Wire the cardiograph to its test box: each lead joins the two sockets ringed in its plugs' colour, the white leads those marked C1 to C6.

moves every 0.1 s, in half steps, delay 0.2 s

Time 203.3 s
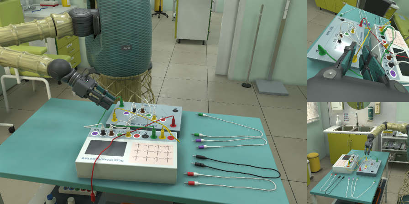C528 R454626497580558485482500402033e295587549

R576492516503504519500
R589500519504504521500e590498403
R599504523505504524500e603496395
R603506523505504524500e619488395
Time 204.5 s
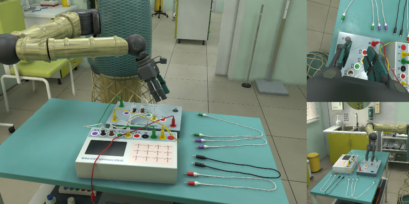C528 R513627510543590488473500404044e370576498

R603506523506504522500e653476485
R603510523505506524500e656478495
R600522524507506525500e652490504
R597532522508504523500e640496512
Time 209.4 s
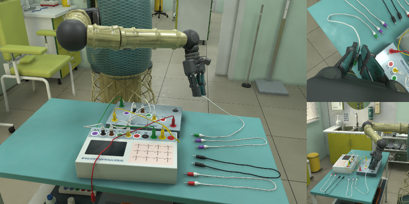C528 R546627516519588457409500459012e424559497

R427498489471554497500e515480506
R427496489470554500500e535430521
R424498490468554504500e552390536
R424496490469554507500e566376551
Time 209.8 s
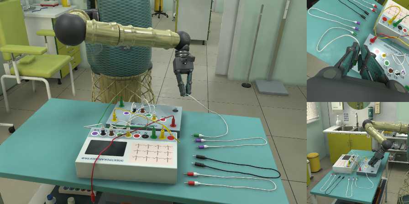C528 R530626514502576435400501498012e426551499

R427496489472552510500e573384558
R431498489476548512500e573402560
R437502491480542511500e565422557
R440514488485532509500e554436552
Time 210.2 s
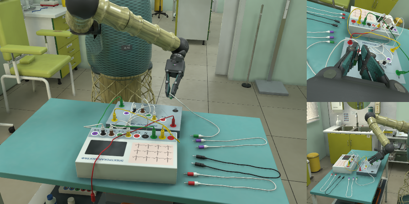C528 R514625512472559424406501535012e440527510

R441524485489520506500e543446548
R449530483493510506500e521474524
R456530480
R465524475
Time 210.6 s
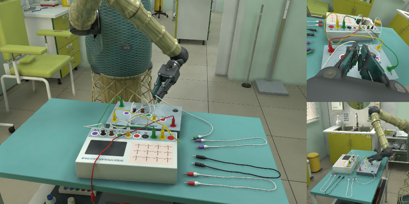C528 R501629509455548425415501552012e448517519

R473514472500500500500
R482506475
R487502479
R492502488
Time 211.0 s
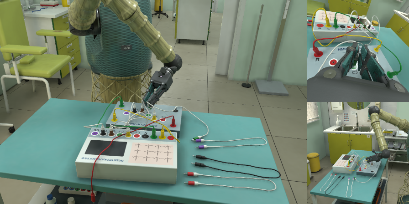C528 R494633503454547425415500553012e444518517

hold
R500500500
hold
hold
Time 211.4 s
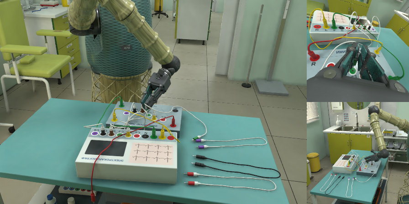C528 R493634501454547425415500553012e443518516

R498506504
R499514508
R500518506
R499516502
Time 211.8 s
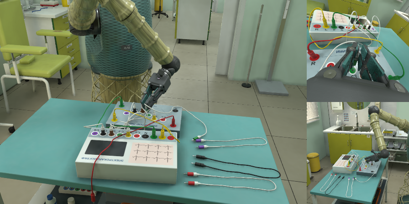C528 R492635502454547425415500553012e444519516

R498512499
R498510499
R498508499
R498508499
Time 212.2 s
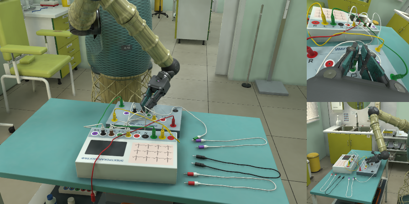C528 R492638502454547425415500553012e445521515

R498508499
R499508497
R499508497
hold
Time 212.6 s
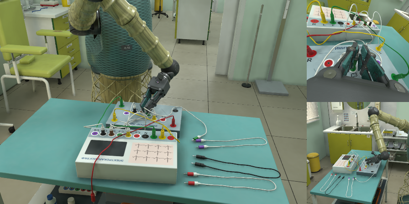C528 R492639502454547425415500553012e445521515

R500508500
R502508505
R505506509503500499500
R506506511505500498500
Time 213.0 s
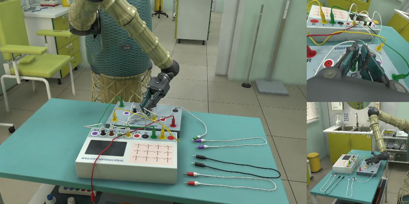C528 R492639502453546425415501553012e446522515

R509504515508500497500
R509504515508500497500
R511506515508498497500
R511506515509498495500
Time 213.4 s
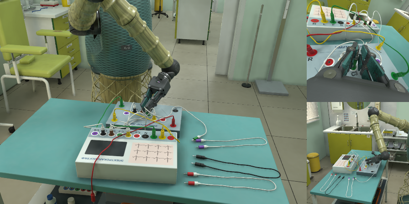C528 R493639504454548426415501553012e446522515

R506508511509500495500
R504508506
R504504506
hold
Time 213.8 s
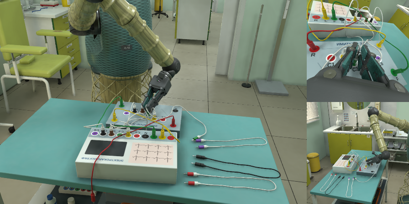C528 R494640505455552427415500553012e445522515

hold
hold
R504506506
R506510507
R505514504
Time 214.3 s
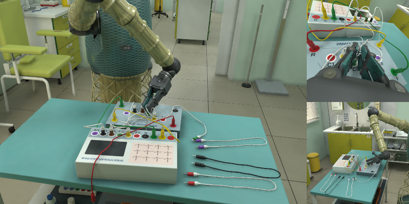C528 R494640506455551427415500553012e445522515

R501516503
R502518501
R500516500
R501516498
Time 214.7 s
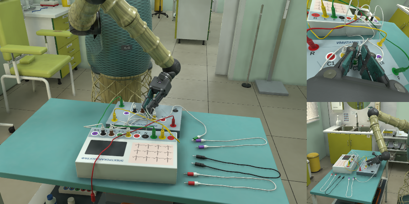C528 R494641506455551427415500553012e446523514

R501518498
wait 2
R501510498
R501504498
R501500498
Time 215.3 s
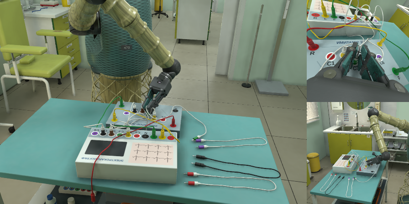C528 R494641506455551427415500553012e446523514

R500498500
R502500501
R502502501501500498510
R502502501501500498507
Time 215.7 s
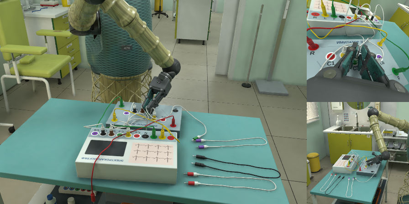C528 R494641506455553428415500553012e445523514

hold
hold
hold
R505492509
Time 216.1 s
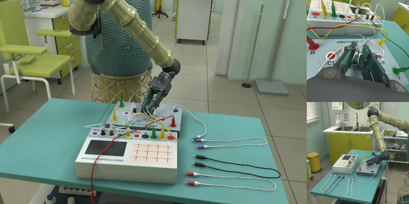C528 R494642506455553428415500553019e445523514

R513484521
R521476533
R525468538500498500500
R523468533503490499500
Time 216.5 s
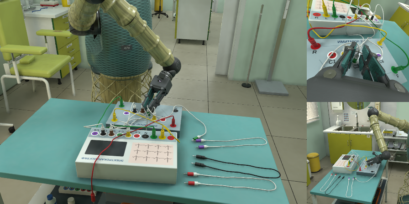C528 R496639508455553428415501553019e447522515

R517470522505482498500
R512468507510470497500
R510466497512460496500
R514468493515452495500
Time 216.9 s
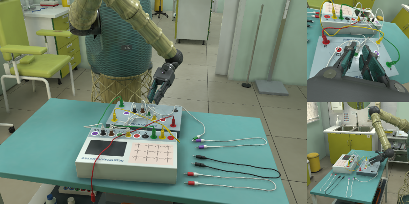C528 R501632514464556425410500544019e444515518

R518472488519446497511
R527480483520440498500
R533488479520440498500
R538498477521440502500
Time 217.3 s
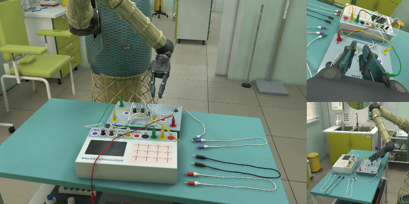C528 R504626512493565425400499508030e424508516

R541502474520440504500
R542504472519440506500
R542506472519438508500
R541506474518438509500
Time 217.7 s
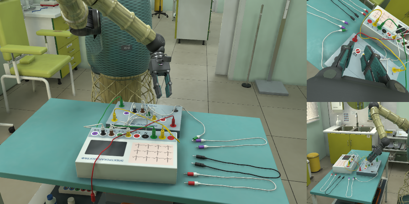C528 R513625507523576439407499464030e406509513

R540506475517440511500e480490507
R536504476513448510500e508472518
R533502479511454509500e516478513
R530502480509458510500e510504497
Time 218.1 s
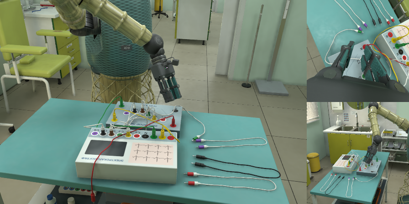C528 R521626502538585463432499427030e402507515

R530502480508456512500e492544473
R527504481506456511500e477582452
R528504479505454513500e484590450
R531506478505450515500
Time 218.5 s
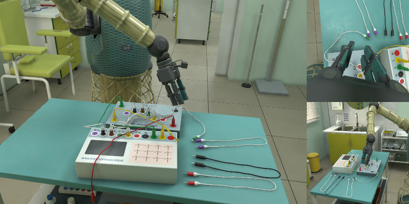C528 R528627497540590482458500409030e401515510

R535510478504446517500
R535514478501442518500
R531520478499440519500
R530526480495440517500
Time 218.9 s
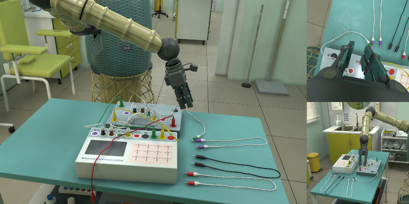C528 R534629493533595499495501400030e405532502

R527530481493440517500
R527534483492440519500
R525536482491442518500
R525536482488442514500
